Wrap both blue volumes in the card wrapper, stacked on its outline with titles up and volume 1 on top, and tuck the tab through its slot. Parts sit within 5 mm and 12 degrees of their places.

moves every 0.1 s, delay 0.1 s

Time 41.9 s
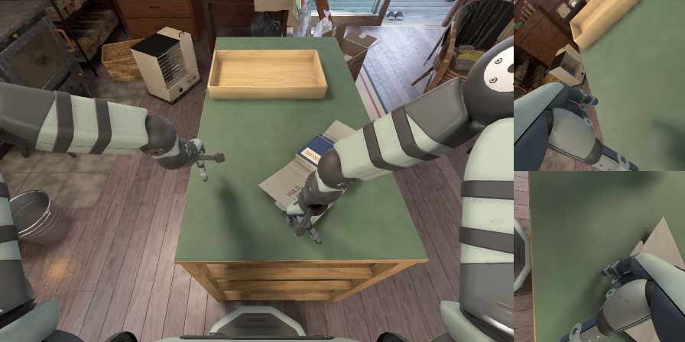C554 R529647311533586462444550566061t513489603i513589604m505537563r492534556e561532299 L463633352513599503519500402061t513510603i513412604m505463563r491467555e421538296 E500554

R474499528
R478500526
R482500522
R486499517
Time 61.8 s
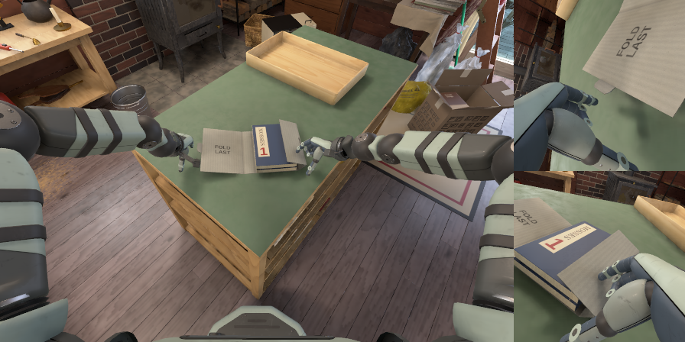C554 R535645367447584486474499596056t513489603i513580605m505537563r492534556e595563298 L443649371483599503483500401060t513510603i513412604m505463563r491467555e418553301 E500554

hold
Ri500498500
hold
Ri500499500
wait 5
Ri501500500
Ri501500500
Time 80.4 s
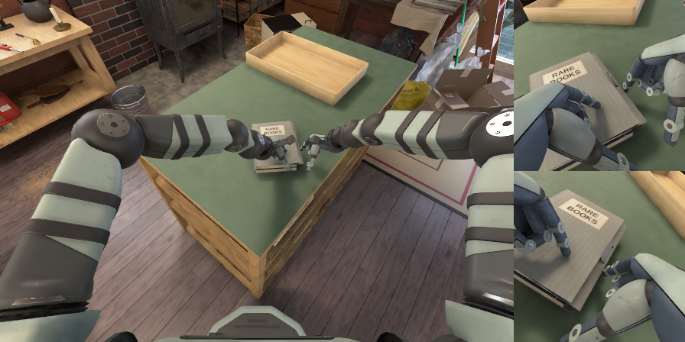C554 R537646370461590479491519598061t513489603i513589604m505537563r492534556e584557303 L522643365560579490509481402057t513510603i513419606m505463563r491467555e446564310 E500554

Li500502500
Li500500499
Li500499499
Li500498499
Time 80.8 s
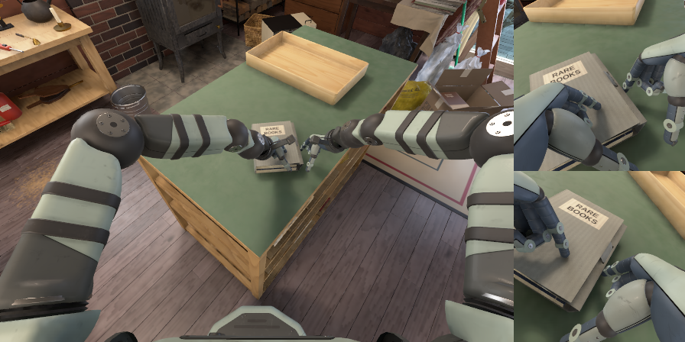C554 R537646370461590479491519598061t513489603i513589604m505537563r492534556e584557303 L522643365560579490509481402056t513510603i513421606m505463563r491467555e446564310 E500554

hold
Li500499500
Li500501501
hold
Li500501500
R499499499
R498499499 Li500499500
R497499499 Li500499500
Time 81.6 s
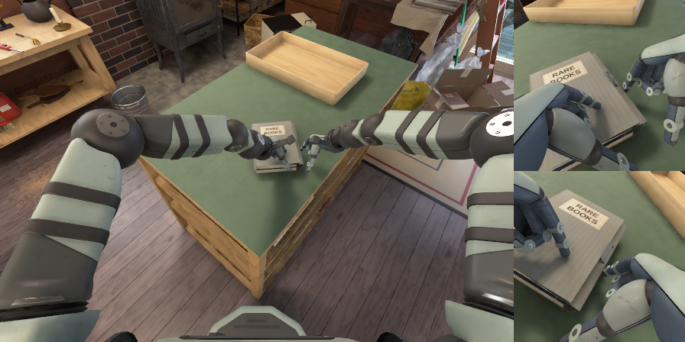C554 R537646370461590479491519598061t513489603i513589604m505537563r492534556e584557303 L522643365560579490509481402056t513510603i513420606m505463563r491467555e446564310 E500554

R495498499
R494499498 L499500499
R494500498
R495500498 L499501499
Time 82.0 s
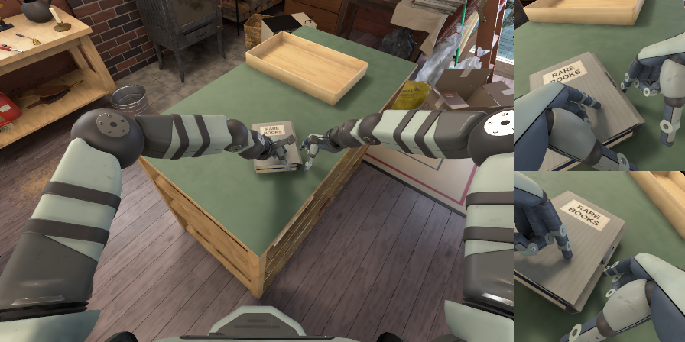C554 R536646370461590479492519598061t513489603i512588604m505537563r492534556e583557303 L522643365560579490509481402057t513510603i513419606m505463563r491467555e446564310 E500554

R495500499 L499502499
R496501499 L498502499i500499500
R497501499 L498503499
Ri502501500 L498504499i499498499
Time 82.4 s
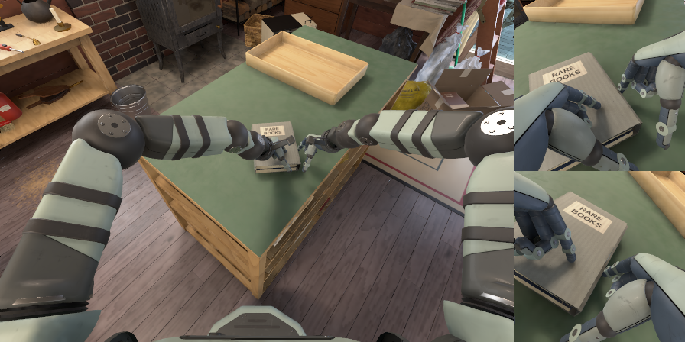C554 R534647370461590480492519598061t513489603i512589604m505537563r492534556e583557303 L522643365560579490509481402056t513510603i513420606m505463563r491467555e446564310 E500554

hold
R498501499
L498503499
Ri503501500
Li498499500
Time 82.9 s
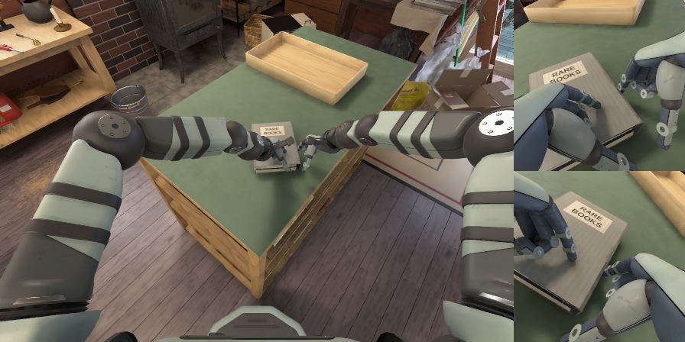C554 R534647370461590480492519598061t513489603i512590604m505537563r492534556e582557304 L522644366560579491509482402056t513510603i514420606m505463563r491467555e446565310 E500554

Ri503500500
hold
R499500499
R501499499 L498501498
R506496499 L497497498i497498499
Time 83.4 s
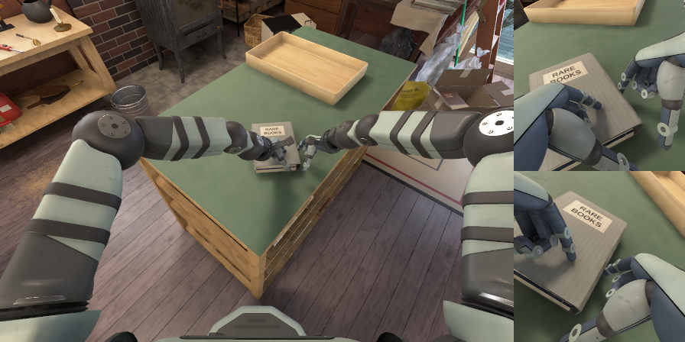C554 R535647370461590480492519598061t513489603i513590603m505537563r492534556e583557304 L522644366560579491509482402056t513510603i514420606m505463563r491467555e445565310 E500554

R510491498 L494491497499500501500
R514485494502500499500i500500501 L487482493501500503500
R517480489503500498500i498500500 L480474489503501506500i501494499
R518477484504499498500i498499500e520486484 L470472484503501508500i502493499
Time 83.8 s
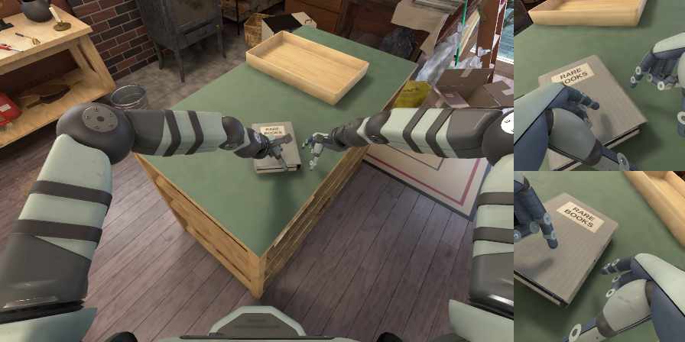C554 R540643368462590481492517598062t513489603i515590604m505537563r492534556e586554301 L518639363557581491509483402057t513510603i511418605m505463563r491467555e443561309 E500554

R518476482505499498500 L461474482503501509500
R517476481504500498500 L455480481503501509500i501498499
R516477482504500498500 L453485482503501508500
R515478483504500498500 L453488483503501507500
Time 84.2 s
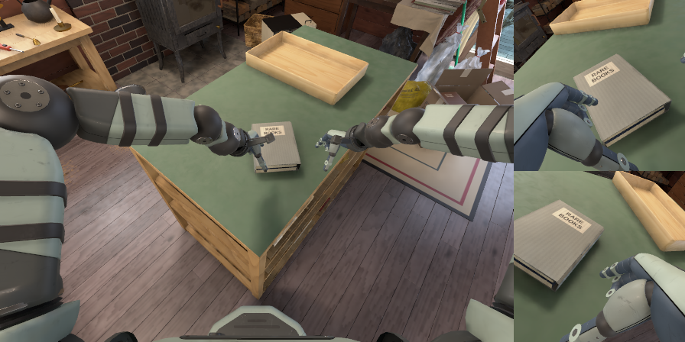C554 R548633362464592487492511599059t513489603i513586605m505537563r492534556e595547293 L502629357546588494509489401060t513510603i513413604m505463563r491467555e432548304 E500554

R514480485503500498500 L457490484502501507500e469488484
R510484488502500499500 L468492487502501505500
R507490492 L480495492501500503500
L490498496
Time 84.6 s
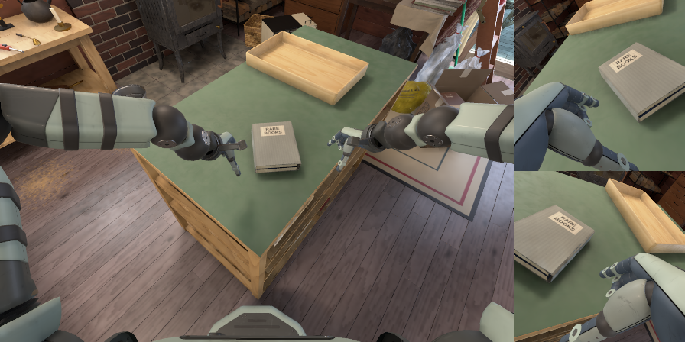C554 R554625357466594491492507599059t513489603i513585605m505537563r492534556e602541284 L486625351539592497509493401059t513510603i513415605m505463563r491467555e420542298 E500554

R501499499
hold
hold
hold
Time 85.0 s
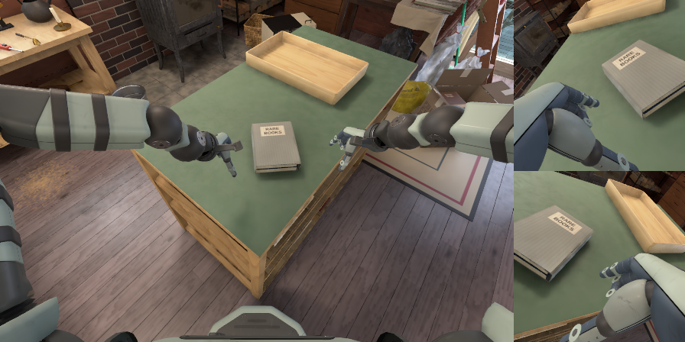C554 R554625356466594490492507599059t513489603i513585605m505537563r492534556e603541283 L484625350538592497509493401059t513510603i513415605m505463563r491467555e418541296 E500554

hold
L500499499
hold
L500499499
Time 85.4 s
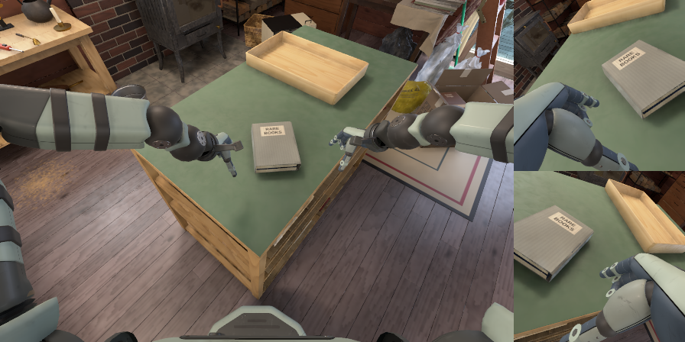C554 R554625356466594490492507599059t513489603i513585605m505537563r492534556e603541283 L484625350538592497509493401059t513510603i513415605m505463563r491467555e418541296 E500554

L500499499
hold
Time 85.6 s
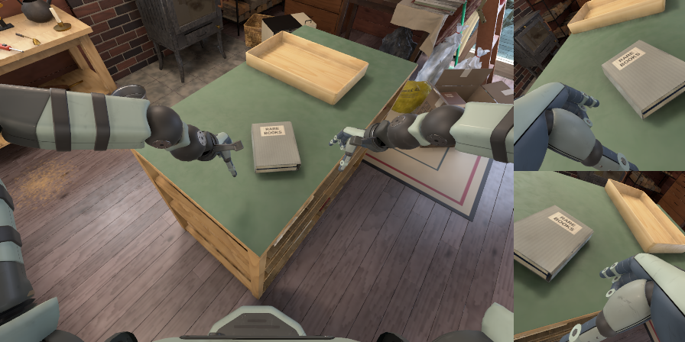C554 R554625356466594490492507599059t513489603i513585605m505537563r492534556e603541283 L484625350538592497509493401059t513510603i513415605m505463563r491467555e418541296 E500554

hold
hold
hold
hold
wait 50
done
